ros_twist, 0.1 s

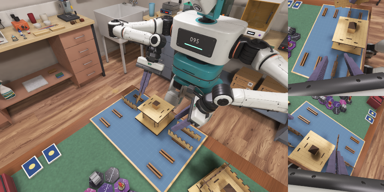R 427 -95 193, 46 2 -89, 38 -91 18, 3. L 434 137 142, 19 -46 -87, -92 -39 0, 60. Base. Camera 833 324 730, -51 -50 -70, -69 72 -2

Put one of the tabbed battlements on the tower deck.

right_twist: {linear: {x: -0.059, y: 0.084, z: -0.050}, angular: {x: -0.08, y: -0.06, z: -0.73}}
right_gripper: {position: 0.000}
left_twist: {linear: {x: 0.014, y: 0.091, z: -0.090}, angular: {x: 0.02, y: 0.01, z: -0.73}}
left_gripper: {position: 0.060}
cmd_vel: {linear: {x: 0.000, y: 0.000}, angular: {z: 0.00}}
